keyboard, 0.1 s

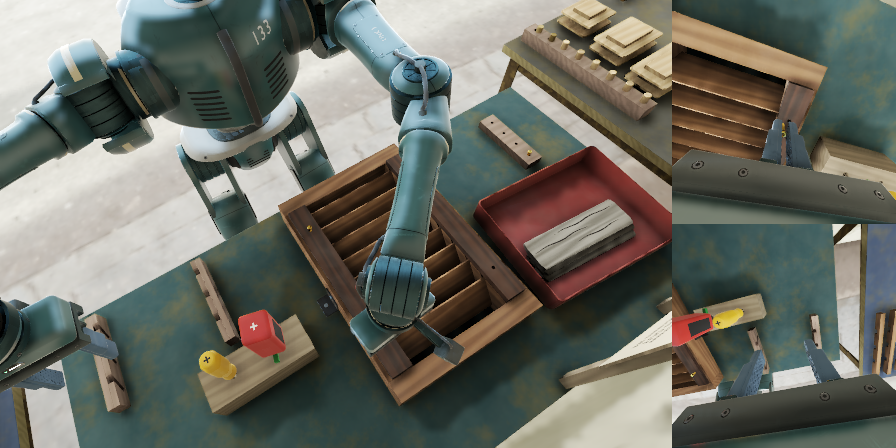R -348 465 83, 0 100 0, -86 0 -51, 56. L 33 620 151, 0 100 0, -81 0 -58, 8. Base. Camera 743, -7 87 49, 100 8 0

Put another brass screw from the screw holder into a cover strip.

L> a2 f3 s2 x8
